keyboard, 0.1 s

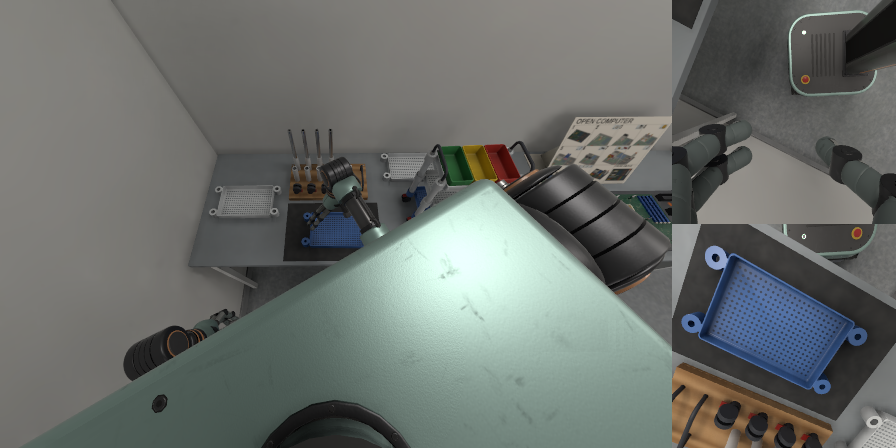R 1 719 374, 0 100 0, -86 0 -51, 126, tips 0 -102 126, 12 102 129, -12 102 129. L -278 680 -13, 12 99 11, 42 5 -91, 50, tips 0 34 145, 12 -33 146, -12 -33 146. Base. Head -31 65. Camera 916, 0 91 42, 100 0 0

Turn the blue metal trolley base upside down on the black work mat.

R> f10 L> f10
